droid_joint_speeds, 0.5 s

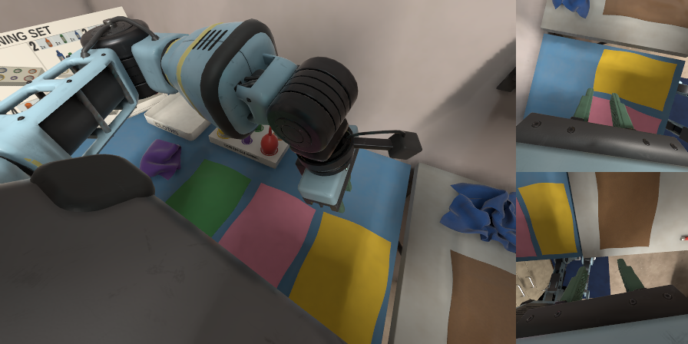R joints 127 59 -72 140 111 -102 68, 328 -228 221, 1 1 -100, 27 -96 0, 55. L joints 117 35 -83 128 74 -78 11, 438 50 154, 29 -31 -90, -95 -17 -25, 31. Torso joints 368. Base. Head 36 52. Camera 189 44 482, 50 36 -79, 59 -81 0

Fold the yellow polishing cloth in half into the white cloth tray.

[-0.12, -0.16, -0.05, -0.05, -0.17, 0.03, -0.57, 0.58, 0.01, -0.15, -0.07, -0.12, 0.21, -0.18, 0.00, 0.72, 0.005, 0.000, 0.000, 0.000, 0.00, 0.00]
